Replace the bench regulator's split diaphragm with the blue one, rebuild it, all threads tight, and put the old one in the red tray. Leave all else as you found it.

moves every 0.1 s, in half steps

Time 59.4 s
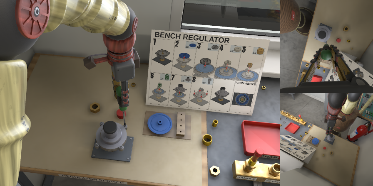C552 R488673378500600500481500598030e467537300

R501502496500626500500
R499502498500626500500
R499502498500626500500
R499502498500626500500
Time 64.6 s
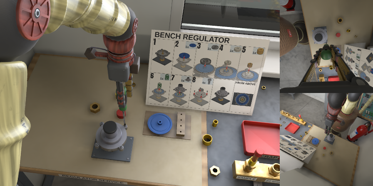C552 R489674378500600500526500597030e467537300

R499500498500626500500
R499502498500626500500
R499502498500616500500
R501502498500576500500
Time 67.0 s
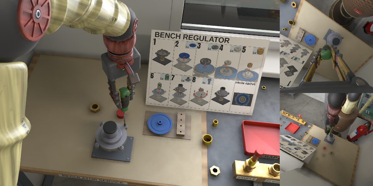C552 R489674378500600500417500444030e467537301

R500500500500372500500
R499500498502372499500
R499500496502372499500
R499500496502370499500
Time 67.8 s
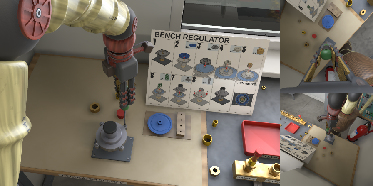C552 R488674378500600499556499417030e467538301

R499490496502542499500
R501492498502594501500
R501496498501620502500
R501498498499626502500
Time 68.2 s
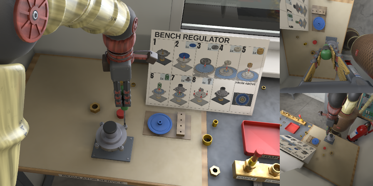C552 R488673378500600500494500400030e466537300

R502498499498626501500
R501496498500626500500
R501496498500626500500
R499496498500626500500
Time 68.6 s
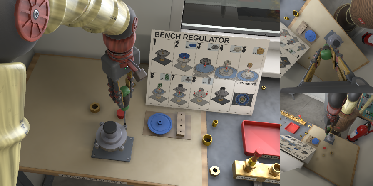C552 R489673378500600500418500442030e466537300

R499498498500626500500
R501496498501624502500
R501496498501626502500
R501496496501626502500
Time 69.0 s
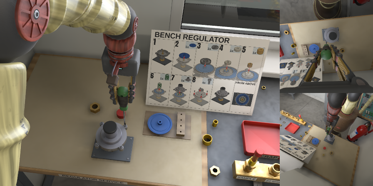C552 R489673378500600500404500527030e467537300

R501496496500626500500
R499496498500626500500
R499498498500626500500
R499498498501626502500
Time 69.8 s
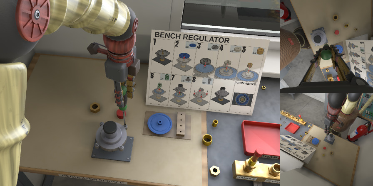C552 R488673378500600500547500588030e467537300

R499502498500626500500
R499502498500618500500
R499502498500576500500
R501500498500530500500
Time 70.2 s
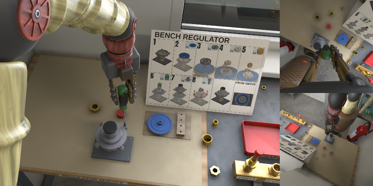C552 R488674378500600500591500540030e467537301

hold
hold
R501500498500450500500
R501500498500400500500
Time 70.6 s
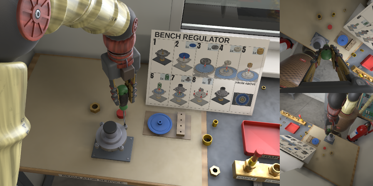C552 R488674378500600500581500558030e467537301

R501500498502374499500
R501500496502372499500
R501500498502372499500
R501500498499372498500
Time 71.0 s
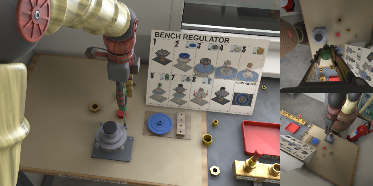C552 R489674378500600500506500600030e467537300

R501500498499372498500
R501500498499370498500
R501500498500370500500
R501500498500372500500
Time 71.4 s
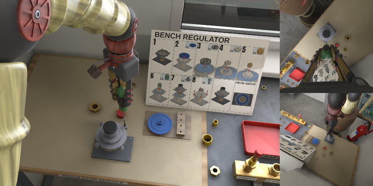C552 R489674378500600500426500567030e467537301

R501500498500372500500
R499500498501372498500
R499500498501372498500
R500500500500370500500
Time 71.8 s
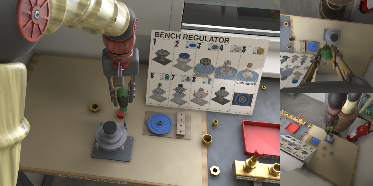C552 R488674378500600500401500485030e467537300

R502500499500370500500
R501500498500372500500
R499500498502372499500
R499500496502372499500
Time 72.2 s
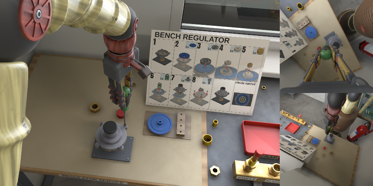C552 R489674378500600500450500414030e467538301

R499500498502372499500
R499500498502372499500
R499500498499372498500
R499500498502380499500
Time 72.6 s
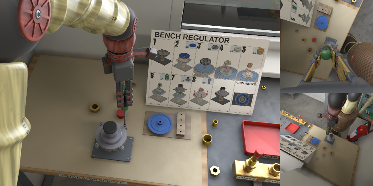C552 R488674378500600499535499406030e467538301

R499500498500420500500
hold
hold
hold
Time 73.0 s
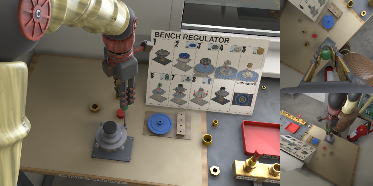C552 R488674378500600499556499417030e467538301

R501490496
R501480496
R501478498
R501486498500506500500
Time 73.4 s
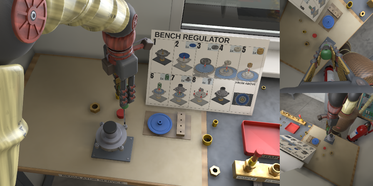C552 R488671378500600500556500417030e466537299

R504494499500544500500
R506496498500588500500
R509496495500612500500
R512496490502616499500
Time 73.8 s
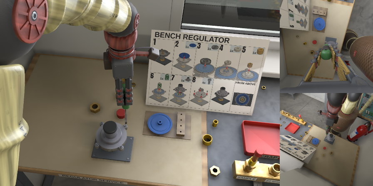C552 R490671378500600499499499400030e466537299

R512496486502616499500
R514496483500616500500
R515496481501616502500
R514498477501614502500
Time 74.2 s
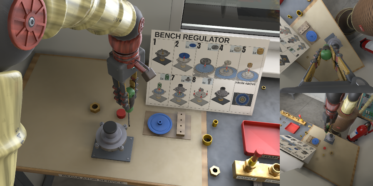C552 R493671375500600500426500433030e467536297

R510498472500614500500
R507496469498616501500
R504496465498616501500
R500496466500616500500
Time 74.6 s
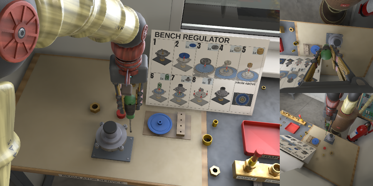C552 R494671369500600500400500508030e466535293

R496498466500616500500
R494498466500616500500
R492498467501616502500
R489498470501616502500
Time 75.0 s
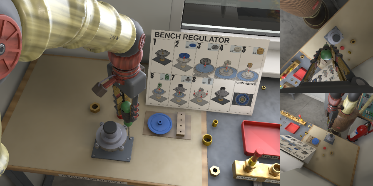C552 R493671362500600500438500579030e465534288

R486496473501616502500
R484498475498616501500
R485498479498616501500
R486498481501616502500
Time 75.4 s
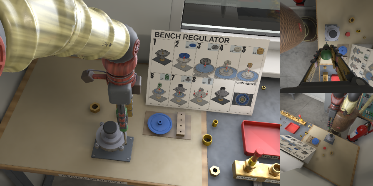C552 R489671358500600499516501599030e463534284

R487498485501616502500
R488496487500616500500
R491498490500616500500
R494498495500610500500
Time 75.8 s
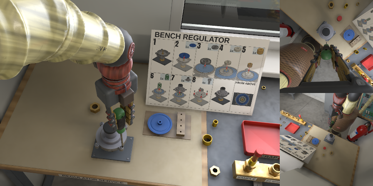C552 R487671356500600500583500556030e462533281

R499498496501572502500
hold
hold
R501496498500500500500
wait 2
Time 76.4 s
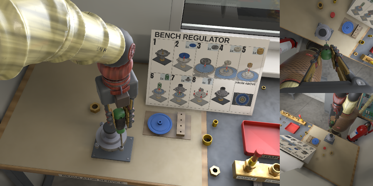C552 R487671356500600500593500537030e462533281

hold
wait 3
R495502506
R493508511
R495510510
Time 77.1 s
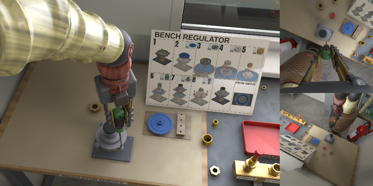C552 R486673357500600500593500537030e462534283

R499506502502502499500
R499504498
R501504496
hold
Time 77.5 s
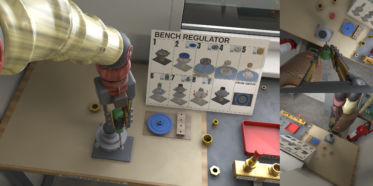C552 R486674358500600500593500536030e463534284

hold
hold
R501502498499450498500
R501502498501400498500
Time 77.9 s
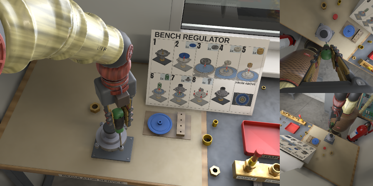C552 R486674358500600500583500555030e463534285

R501502498501374498500
R501502498501374498500
R502502499499374498500
R504502499499372498500
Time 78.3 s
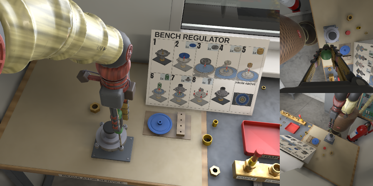C552 R486674358500600500510500600030e463534285

R504502499502372499500
R501500498502374499500
R501500498501374498500
R499500498501374498500
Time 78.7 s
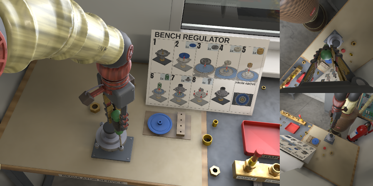C552 R486674358500600500428500570030e463534285

R502500499501374498500
R502500499501374498500
R502500499501374498500
R500500500501372498500
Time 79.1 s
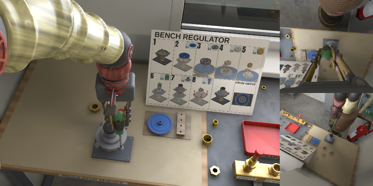C552 R486674358500600500401500488030e463534285

R499500498501372498500
R501500498502374499500
R501500498502374499500
R499500498502374499500
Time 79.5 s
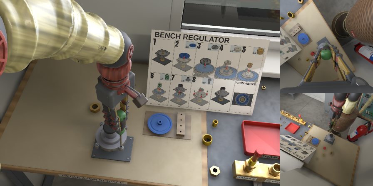C552 R486674358500600500447500415030e463534285

R499500498501374498500
R499500498501374498500
R499500498502374499500
R501500498502382499500
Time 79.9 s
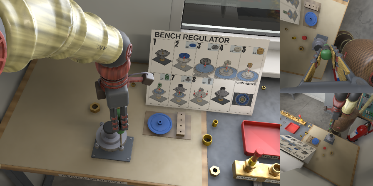C552 R486674358500600499532499405030e463534285

R501496498502422499500
R501492498502476499500
R499492498502544499500
R499492498502594499500
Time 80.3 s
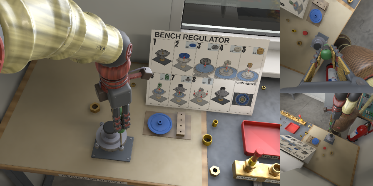C552 R486674358500600500533500406030e463534284

R499496498501620502500
R501496498501624502500
R502498499501626502500
R502496499500626500500
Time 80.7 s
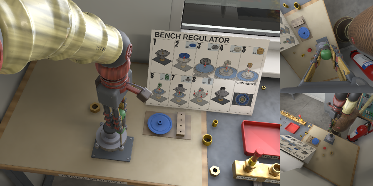C552 R486674358500600500448501414030e462534284

R501496498501626502500
R501496498501624502500
R501498498501626502500
R501498498499626502500
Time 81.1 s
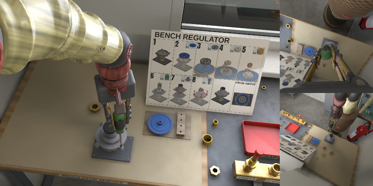C552 R486674358500600500401500486030e462534284

R501498498501626502500
R501496498500626500500
R501496498500626500500
R501496498501626502500
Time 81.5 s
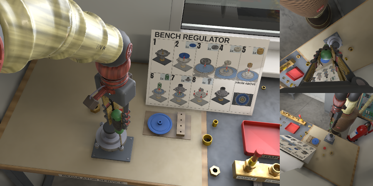C552 R486673358501600500427500568030e463534284

R501496498501626502500
R501498496501626502500
R501500496500626500500
R499502496500626500500
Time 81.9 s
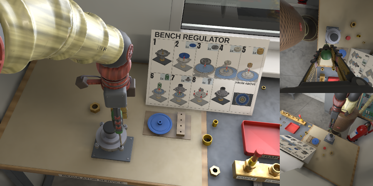C552 R486674358500600500508500600030e463534284

R499502498500626500500
R499502498500624500500
R501502498500624500500
R501502498502618499500
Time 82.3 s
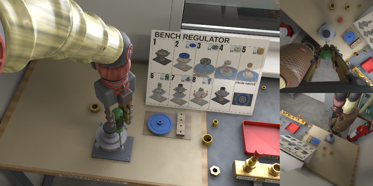C552 R486674358500600500582500558030e463534285

R501502498502578499500
hold
hold
R501500498500500500500
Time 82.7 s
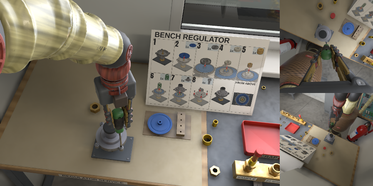C552 R486674358500600500593500537030e463534285

hold
hold
R501500498502448499500
R501500498501400498500
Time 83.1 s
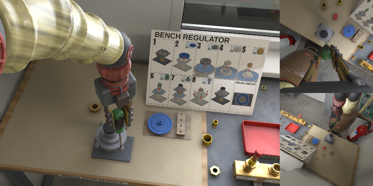C552 R486674358500600500583500556030e463534285

R501500498501374498500
R501500498499372498500
R502500499499372498500
R502500499499372498500
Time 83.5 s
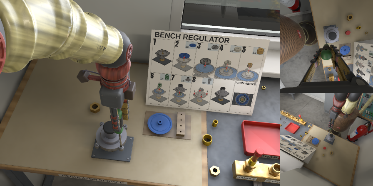C552 R486674358500600500510500599030e463534285

R503500497502372499500
R503500497502370499500
R501500498501370498500
R500500500501372498500
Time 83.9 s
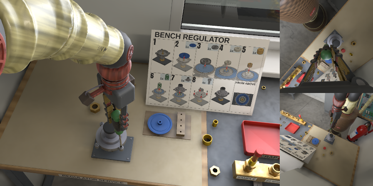C552 R486674358500600500429500570030e463534285

R500500500499372498500
R502500499499372498500
R501500498501370498500
R501500498502370499500
